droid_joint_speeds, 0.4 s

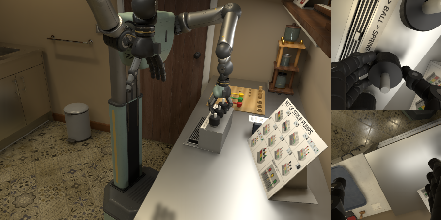R joints -10 140 6 94 -76 48 18, 449 -500 1320, 0 0 -100, 0 100 0, 126, tips 0 -75 145, 23 74 147, 0 74 147, -23 74 147. L joints 110 9 -126 99 -55 15 34, 503 41 1017, 0 1 -100, 81 59 0, 47, tips 0 32 145, 23 -24 145, 0 -32 147, -23 -26 146. Torso joints 858. Base. Camera 974 -1141 1626, -51 74 -44, 82 58 3

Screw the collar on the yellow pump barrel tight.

[0.01, 0.00, 0.00, 0.01, 0.00, 0.00, 0.00, 0.00, 0.000, 0.000, 0.000, 0.000, 0.000, 0.000, 0.000, 0.000, 0.000, 0.000, 0.000, 0.000, 0.06, -0.03, -0.09, 0.02, 0.12, 0.04, -1.95, 0.75, 0.000, 0.000, 0.000, 0.000, 0.000, 0.000, 0.000, 0.002, 0.000, 0.000, 0.000, 0.000, 0.001, 0.000, 0.000, 0.000]
